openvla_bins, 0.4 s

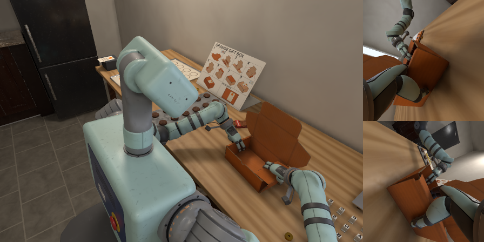R 364 222 889, 19 51 84, -51 -68 53, 57, tips 11 11 107, 17 85 102, 3 76 104. L 262 127 1046, 37 73 57, -47 -39 79, 3, tips 10 -37 101, 19 -52 104, 2 -53 107. Base. Camera 757, 0 -79 -61

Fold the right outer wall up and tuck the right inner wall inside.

128 128 128 128 128 128 126 128 129 127 127 127 127 128 127 128 128 128 128 128 128 128 2 128 128 128 128 127 128 128 128 128 128 128 128
